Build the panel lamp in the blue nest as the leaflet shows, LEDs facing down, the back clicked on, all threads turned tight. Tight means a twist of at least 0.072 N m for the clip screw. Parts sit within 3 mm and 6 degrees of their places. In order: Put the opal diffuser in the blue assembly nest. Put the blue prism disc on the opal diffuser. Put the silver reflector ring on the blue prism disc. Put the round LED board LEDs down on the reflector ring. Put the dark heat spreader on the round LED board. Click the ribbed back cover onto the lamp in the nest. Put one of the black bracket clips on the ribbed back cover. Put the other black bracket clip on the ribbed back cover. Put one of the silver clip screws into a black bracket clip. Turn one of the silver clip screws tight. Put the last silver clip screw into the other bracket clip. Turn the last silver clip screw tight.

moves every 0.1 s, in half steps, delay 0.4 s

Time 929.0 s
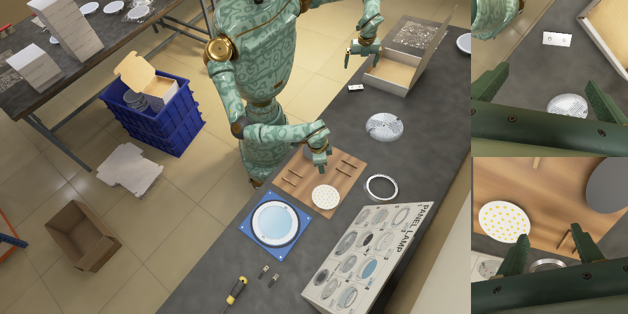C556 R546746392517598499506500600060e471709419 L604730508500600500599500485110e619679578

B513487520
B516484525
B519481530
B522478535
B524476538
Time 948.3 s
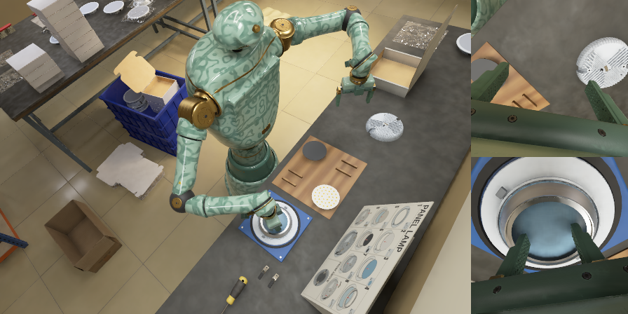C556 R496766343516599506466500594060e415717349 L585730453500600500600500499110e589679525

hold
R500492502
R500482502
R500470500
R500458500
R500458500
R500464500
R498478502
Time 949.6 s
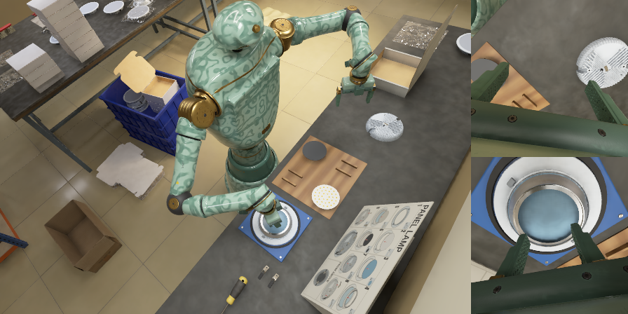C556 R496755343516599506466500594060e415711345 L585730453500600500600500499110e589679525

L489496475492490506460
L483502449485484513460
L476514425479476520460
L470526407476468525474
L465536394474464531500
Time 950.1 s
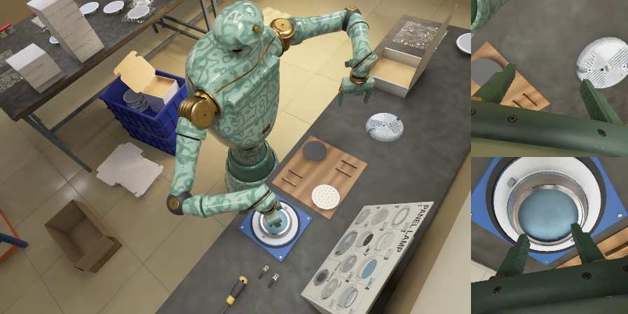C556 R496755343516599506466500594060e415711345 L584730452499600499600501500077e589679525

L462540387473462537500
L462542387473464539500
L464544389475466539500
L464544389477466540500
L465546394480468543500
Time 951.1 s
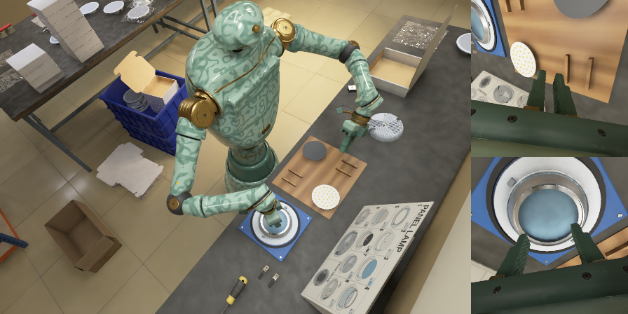C556 R496755343516599506466500594060e415711345 L566748399456575451564565542013e584708496

L494520480496494509500
hold
hold
hold
hold
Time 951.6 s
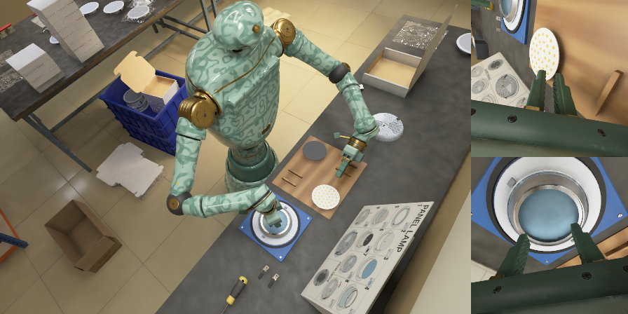C556 R496755343516599506466500594060e415711345 L560759381447558438538582544013e576718486

hold
L498498500
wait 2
L498502500
L490512491
L481524483
L479534483502498500500
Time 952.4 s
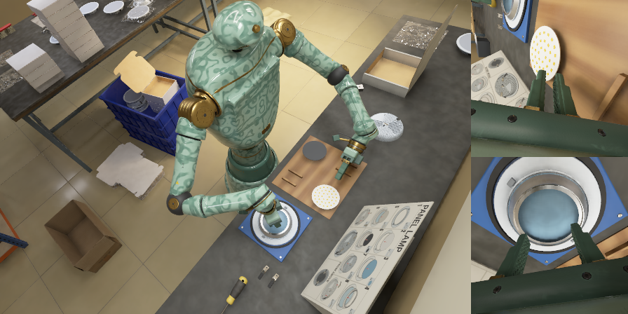C556 R496755343516599506466500594060e415711345 L560759381447557437537582544013e576718486

L483538484
L485526484
L485510484
L492502492
hold
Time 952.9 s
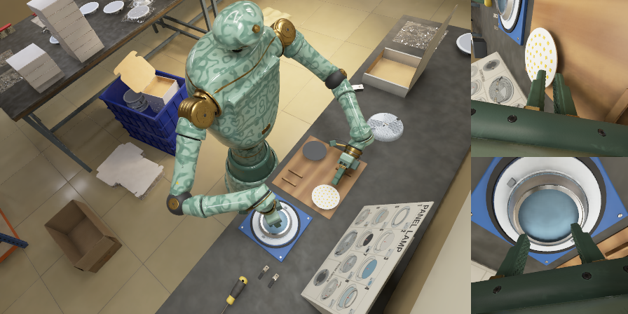C556 R496755343516599506466500594060e415711345 L556765378447557437536582544013e573720483

hold
L500500500500500500495
hold
L498498500500500500497
hold
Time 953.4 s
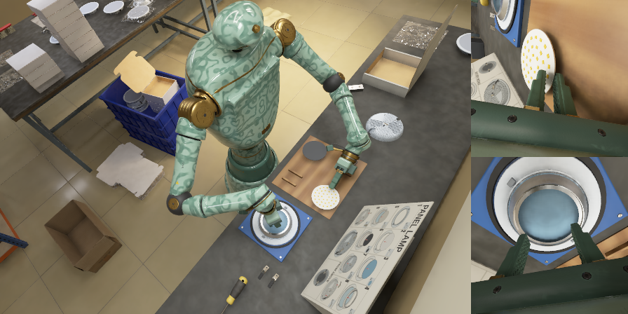C556 R496755343516599506466500594060e415711345 L554768375447557437536582544013e570722480

L500500502500500500497
hold
hold
hold
hold
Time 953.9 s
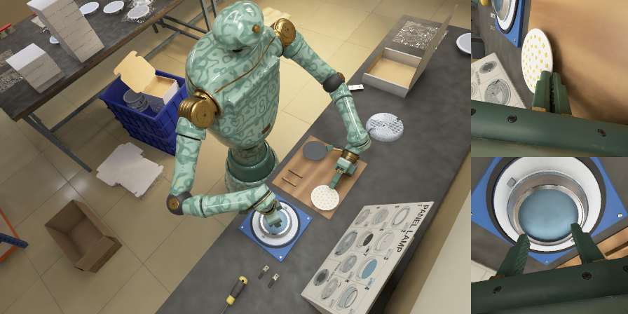C556 R496755343516599506466500594060e415711345 L554767375447557437536582544003e570722480

R500484502500502502500 L498482498495500503500
R497464503499504504500 L497464495490500508500
R496438507498508508500 L495452493485500511500
R495422511497514512500 L494442492483502511500
R493414513496518516500 L493430494485504505500
R493418513496516516500 L489426493484506496500
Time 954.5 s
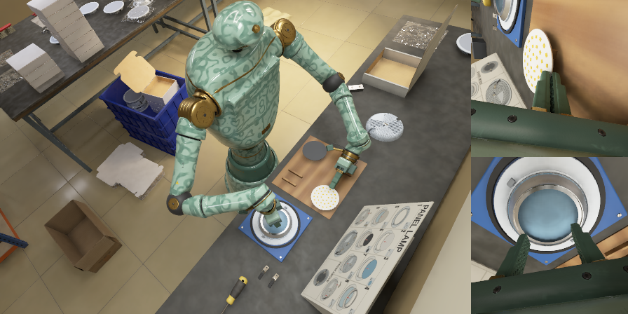C556 R496753343515599505467500594060e416709343 L554765375446554435534584542002e570722480

R493438511497514514500 L478444489476514478500
R494462509497512512500 L467466484468524462500
R495482505 L463482483463528455500
R498494502500502502500 L463488483461528454500
L463492483463528455500
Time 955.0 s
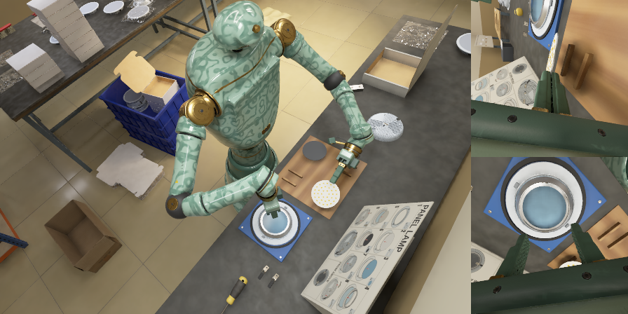C556 R494733346504600501479500598060e423695335 L552749373442543431534590527000e572721482

L461492483463528455500
L461492483463528455500
L465494484463526455500
L462496485463526455500
L462496485463528455500
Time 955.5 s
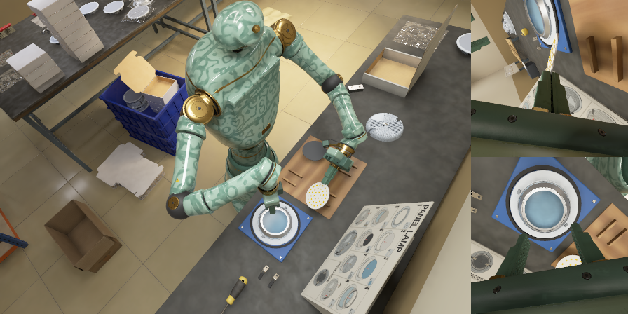C556 R494730347500600500483500599060e424692334 L543745369442543431567573489000e568724479

L463496483463528455500
L463496483463528455500
L461498483464528453500
R500498502 L463498483464528453500
L462498485461528454500
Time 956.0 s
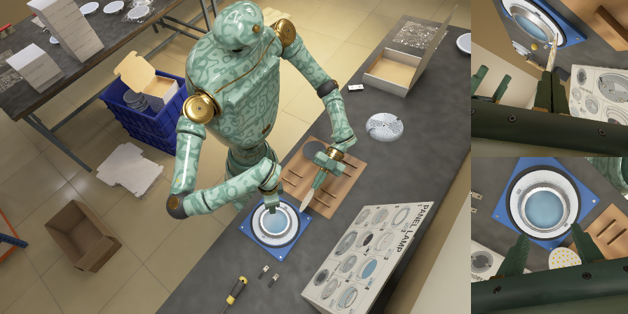C556 R494730347500600500483500599060e424692334 L531743364442542431581524446000e562727473

L462498485463526455500
L463500483463526455500
L463500483463528455500
L463502483463528455500
L463500483461528454500
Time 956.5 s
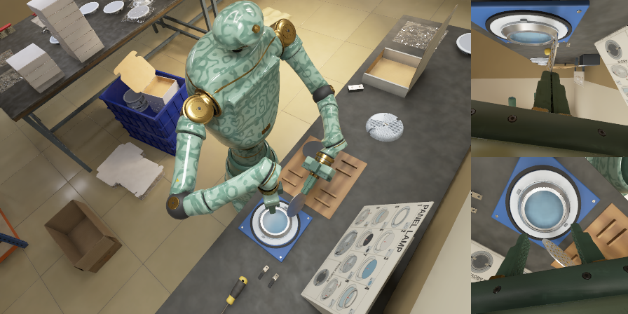C556 R494729347500600500483500599060e424692334 L522743360442542431565474429000e558728469

L464502486463528455500
L464504486463526455500
L463506483463526455500
L464510486465526457500
L472512488471522465500
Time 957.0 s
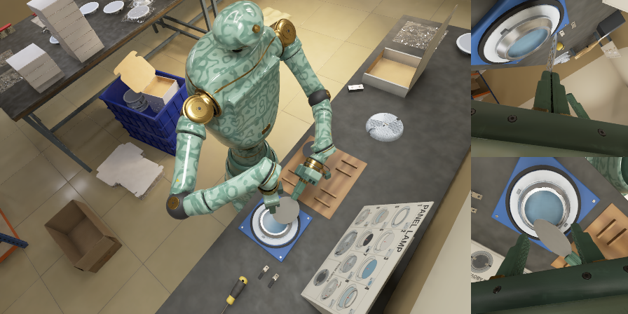C556 R494729347500600500483500599060e424692334 L512743355442542431525428435000e553729464

L481512492481514475500
L490506498491506488500
L498502502497502497500
hold
hold
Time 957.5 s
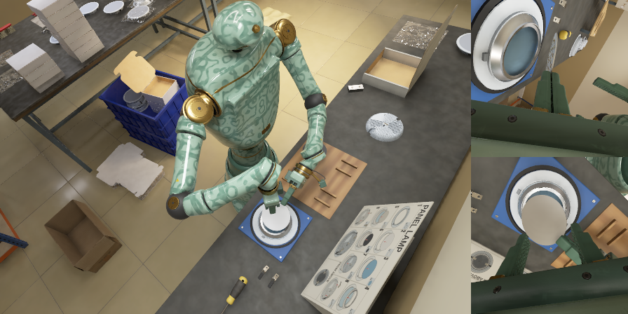C556 R494729347500600500483500599060e424692334 L503746351442542431479410462000e548728459

L502512509500500500500
L505524513
L504526509
L500524502
L495516497
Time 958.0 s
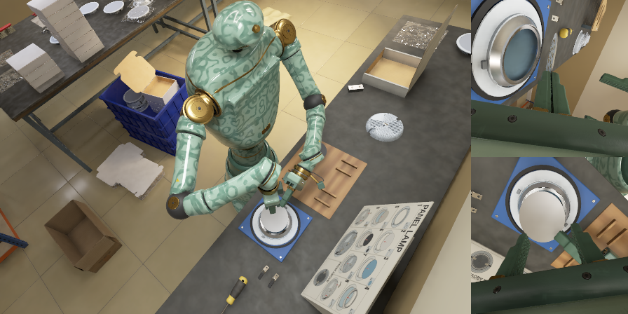C556 R494729347500600500483500599060e424692334 L501747350442542431473409467000e548729459

L491508494
L495506497
L498504500
hold
L500500500
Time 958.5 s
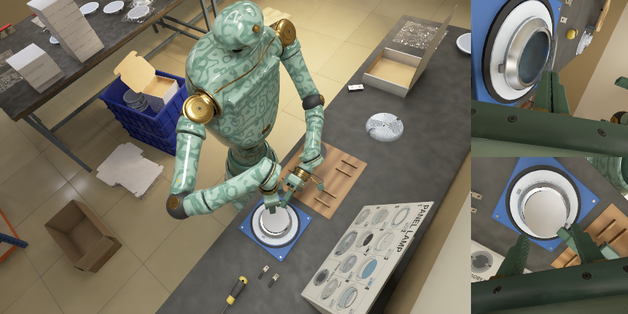C556 R494729347500600500483500599060e424692334 L502753351442542431473409467000e546730460

hold
hold
L500498500500500500513
hold
hold
L500500502
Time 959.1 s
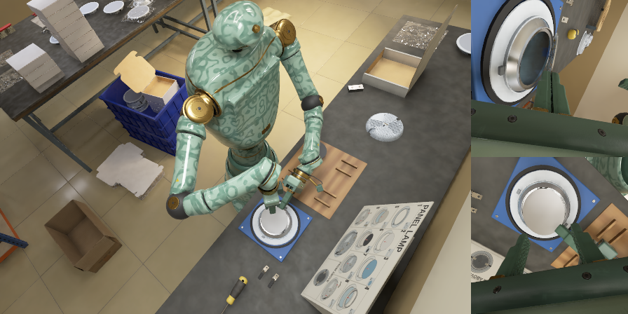C556 R494729347500600500483500599060e424692334 L501754351442542431473409467000e545731460

hold
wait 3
L500500500500500498500
L500506500508500494500
L498514500513500489500
L498520500513500489500
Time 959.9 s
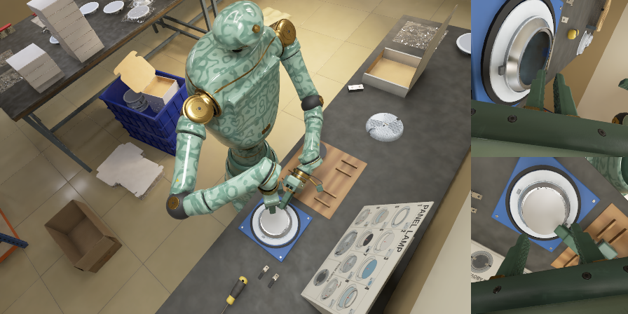C556 R494729347500600500483500599060e424692334 L501754351442542431473409467014e545731460

L500524502510500492500
L503522505505500495500
L505516505503500497500
L506508508
L508502510
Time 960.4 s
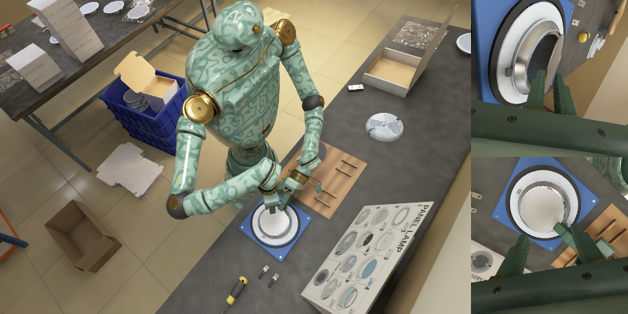C556 R494729347500600500483500599060e424692334 L501759351445553435466415460014e546728457

L508498512
L508490512
L513474517
L514458520
L513456517
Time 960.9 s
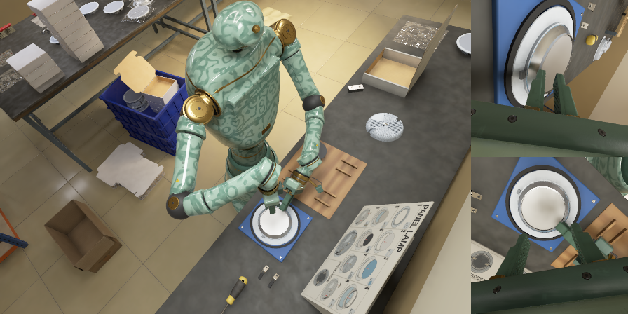C556 R494729347500600500483500599060e424692334 L503761353446554436465416458014e547729459

L509464512
L506480508
hold
hold
L498498500
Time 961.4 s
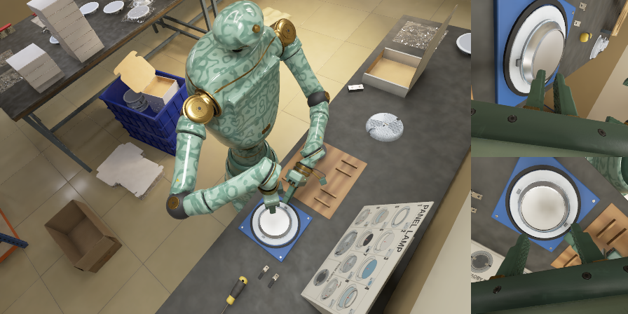C556 R494729347500600500483500599060e424692334 L506753357446554435465416458014e552728462

L500496502
L509492512
L520488529500502500500e517502524
L536488551502506500500e531502544
L547492572502508498500
L560498589500510498500
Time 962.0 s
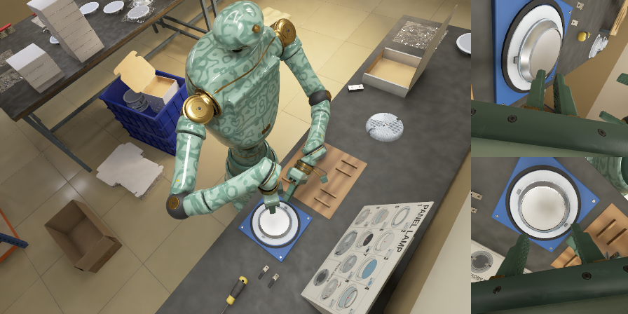C556 R494729347500600500483500599060e424692334 L506751358446554436465416458014e554727463

L566500597500510500500
L567504601502510500500
L567508601502512500500
L569510602502512498500
L567510601500512498500
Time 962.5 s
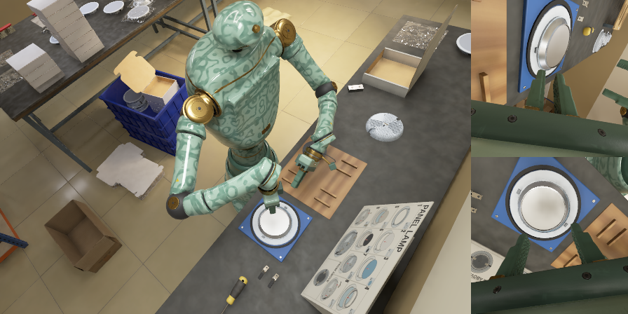C556 R494729347500600500483500599060e424692334 L519749376443555439462417460014e566727482

L567514603500512500500
L567514601502510500500
L569518602502510500500
L568520599502512500500
L562522590502510500500
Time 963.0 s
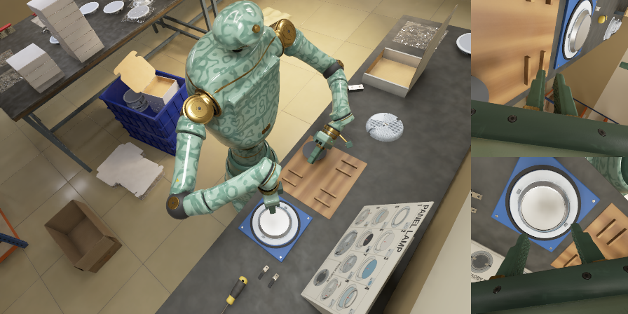C556 R494729347500600500483500599060e424692334 L538751403438556445457417463014e575720508

L553522576502508498500
L537522555500506498500
L521520534500504500500
L511512517
hold
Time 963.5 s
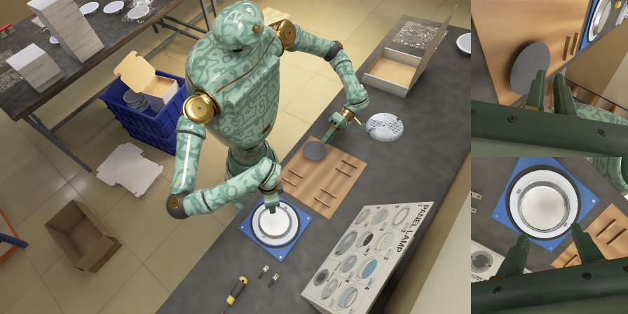C556 R494729347500600500483500599060e424692334 L555755426434557451455418466014e576714523

hold
hold
L485512493
L474524486500502500500
L474534486
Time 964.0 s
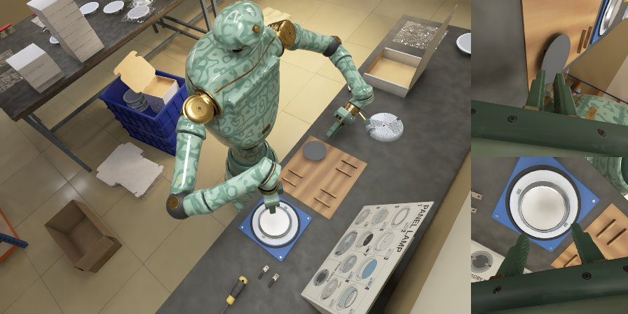C556 R494729347500600500483500599060e424692334 L560759435433557453453418467014e575712528

L478536487
L480526487
L482512488
L487502493
hold
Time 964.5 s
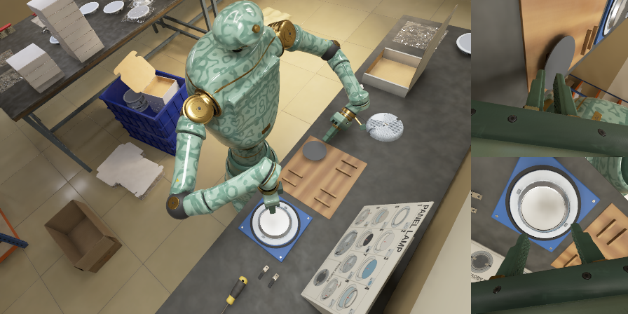C556 R494729347500600500483500599060e424692334 L556765432433557453453418467014e574716525

hold
hold
L500500500500500500494
hold
L500500500500500500497
hold
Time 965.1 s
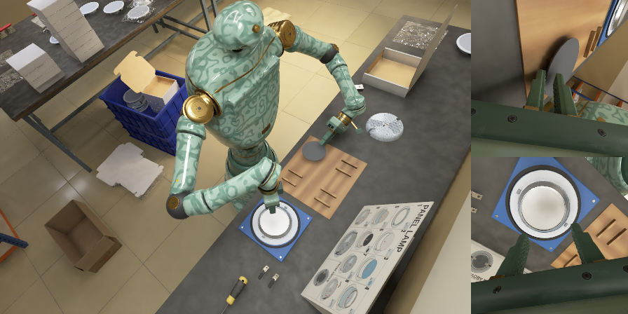C556 R494729347500600500483500599060e424692334 L553767430433557453453418467014e572718523

hold
hold
hold
hold
L498484500497500503500
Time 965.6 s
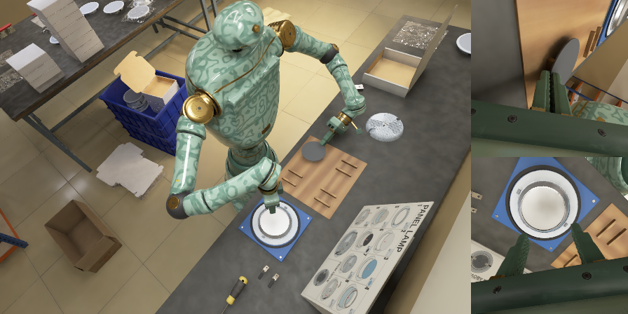C556 R494729347500600500483500599060e424692334 L553767430432557453453418467003e572718523

L495466497491500510500
L491452496489500514500
L491446496488500516500
L492434492491500512500
L487426483494500509500
L468442450
L450462415e511518433
